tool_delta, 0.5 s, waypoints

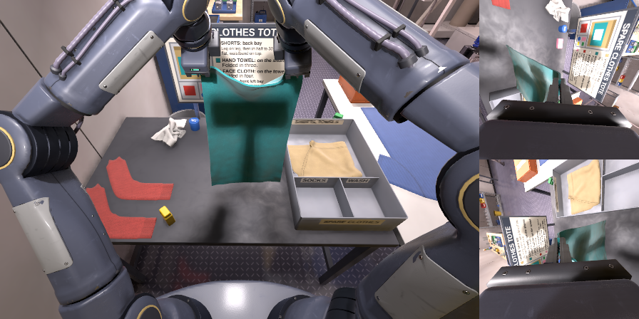R 134 235 490, 24 77 60, -1 62 -79, 3. L -82 235 493, 0 79 62, 0 -62 79, 3. Base. Head 0 49. Camera 784, 0 75 66, 100 0 0

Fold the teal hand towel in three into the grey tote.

R533481490509501502501 L480519481491501500499 B500500500 E500499
